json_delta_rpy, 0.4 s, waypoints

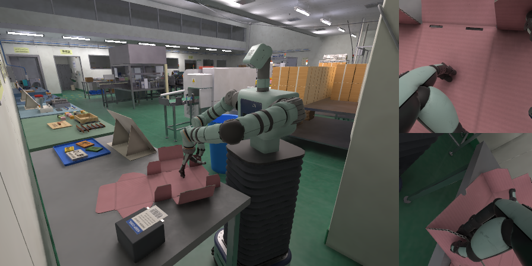R 344 -114 60, 26 -16 -95, 0 99 -17, 1, tips 13 30 105, 18 44 106, 3 43 106. L 404 9 44, -50 32 -80, -68 42 60, 81, tips 13 31 89, 18 -110 90, 4 -109 92. Base. Camera 701 859 545, -34 -89 -31, -93 36 -1

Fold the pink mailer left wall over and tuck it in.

{"right": {"position": {"x": 4.5, "y": 0.4, "z": 2.0}, "rotation": {"roll": 0.0, "pitch": 0.0, "yaw": 0.5}, "grip": 0.00, "thumb": {"thumb_x": 0.9, "thumb_y": 10.5, "thumb_z": -3.8}, "index": {"index_x": -0.9, "index_y": -7.3, "index_z": -3.1}, "middle": {"middle_x": 0.0, "middle_y": -1.7, "middle_z": -1.5}}, "left": {"position": {"x": -0.6, "y": 2.2, "z": -6.4}, "rotation": {"roll": 0.8, "pitch": 2.0, "yaw": -0.3}, "thumb": {"thumb_x": 0.2, "thumb_y": -0.2, "thumb_z": 0.2}, "index": {"index_x": 0.1, "index_y": -0.4, "index_z": -0.8}, "middle": {"middle_x": 0.0, "middle_y": -16.9, "middle_z": -9.9}}, "base": {"forward": 0.1, "left": 0.3, "turn_left": -0.1}}
